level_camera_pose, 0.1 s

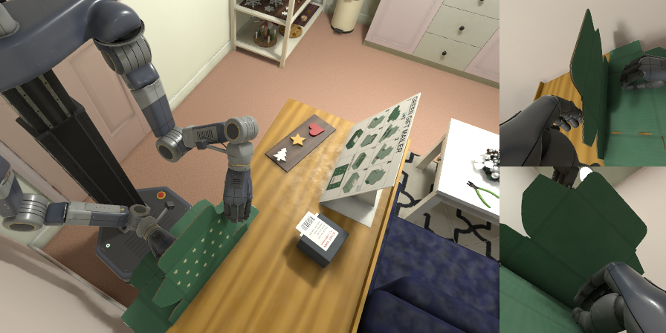R -159 911 227, 65 49 -58, 36 -87 -33, 3, tips 15 38 123, 21 57 125, 4 56 125, -12 58 122, -28 60 109. L -24 765 357, 1 100 0, 8 0 100, 61, tips 15 -8 124, 21 -83 126, 4 -86 126, -12 -86 122, -28 -88 109. Base. Camera 933, 3 84 54, 100 -3 0
R460728307565549442536413467003t500500500i500500500m500500500r500500500l500500500 L494691339501600500508500600061t500500500i500500500m500500500r500500500l500500500 B500500500

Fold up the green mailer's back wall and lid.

R460730307565550443538414467033t503470504 L490697340501600506522494597061i500499500m500501500
